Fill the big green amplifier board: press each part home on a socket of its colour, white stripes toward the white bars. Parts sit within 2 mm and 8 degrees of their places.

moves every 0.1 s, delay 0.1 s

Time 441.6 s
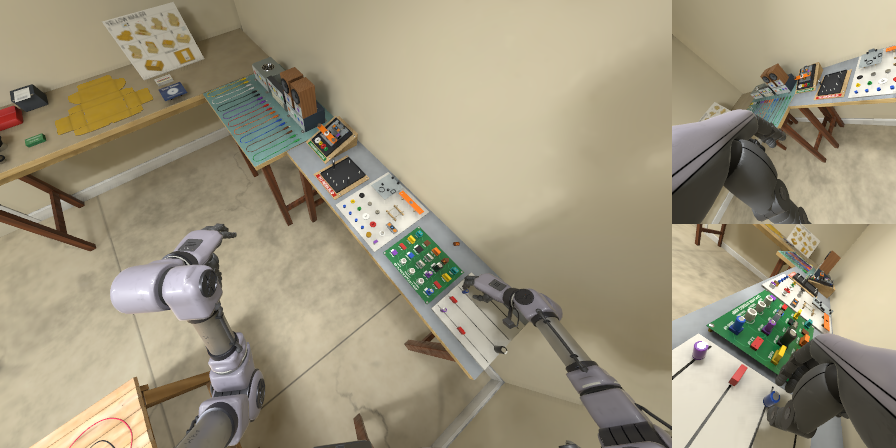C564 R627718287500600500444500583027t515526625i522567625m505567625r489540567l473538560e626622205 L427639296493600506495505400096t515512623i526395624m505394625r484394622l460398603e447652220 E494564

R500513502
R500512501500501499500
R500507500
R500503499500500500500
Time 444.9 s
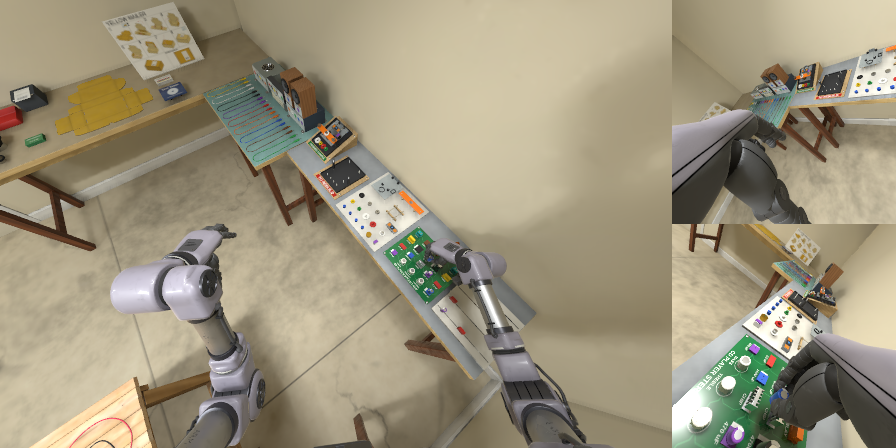C564 R586708319500600501442499581008t515535624i521558626m505558625r488543556l472540551e593646223 L427639296493600506495505400096t515512623i526395624m505394625r484394622l460398603e447652220 E494564

R482515514m500492497
R489520508500499500500
R495520503
R499516501
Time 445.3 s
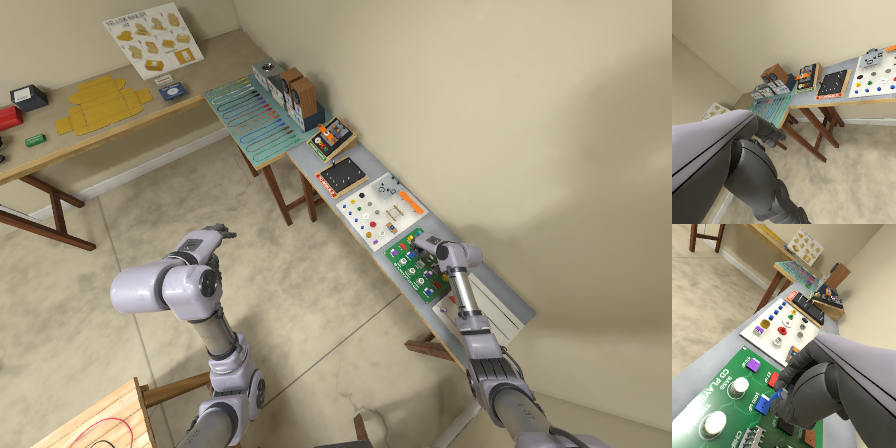C564 R579714325499600500441500581008t515535624i521558626m505558625r488543556l472540551e586648228 L427639296493600506495505400096t515512623i526395624m505394625r484394622l460398603e447652220 E494564

R501510500
R500504500
hold
hold
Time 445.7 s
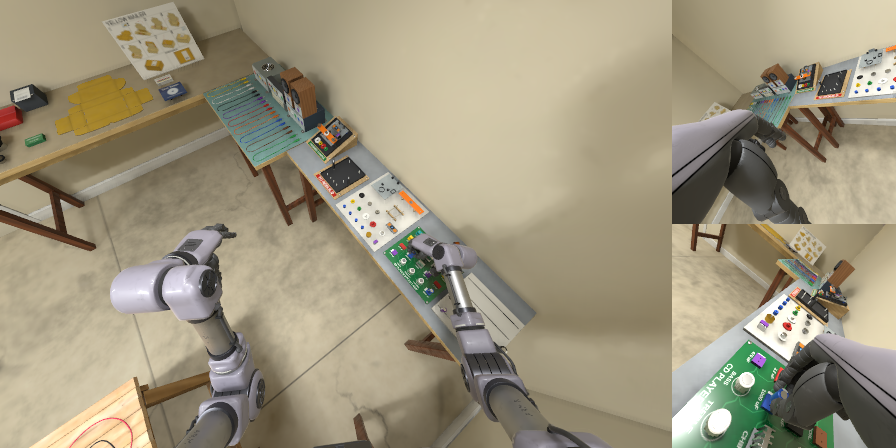C564 R579719325499600500441500580008t515535624i521558626m505558625r488543556l472540551e584648230 L427639296493600506495505400096t515512623i526395624m505394625r484394622l460398603e447652220 E494564

R502501499503500502500
R502503498506499504500t504529487i499483493m500487493r500499501l500500501
R502504498504499503500t507544473i498474487m500478487
R501503499t508549466i498471484m500475484r500500501
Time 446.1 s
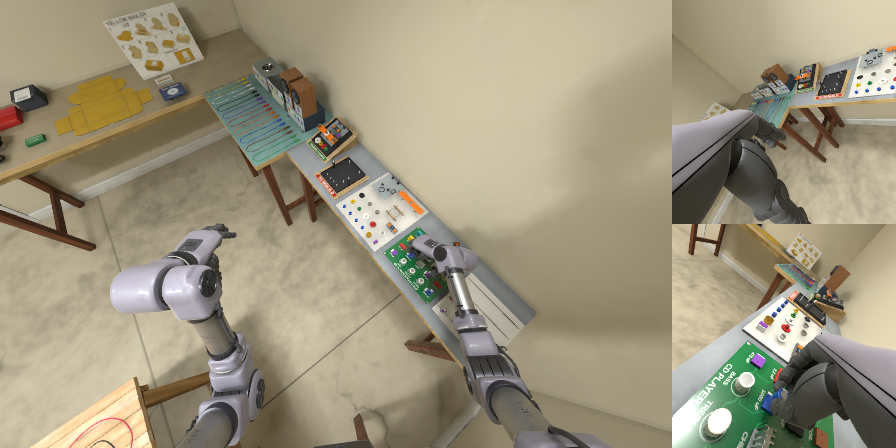C564 R579719325497600505440494580007t515536624i521558626m505558625r488543556l472540551e586648229 L427639296493600506495505400096t515512623i526395624m505394625r484394622l460398603e447652220 E494564

R500503500t509549466i498470484m500474484
R500504499m500474483r500501499l500500499
R499506498t509547467m500473483
R499509498500500500500
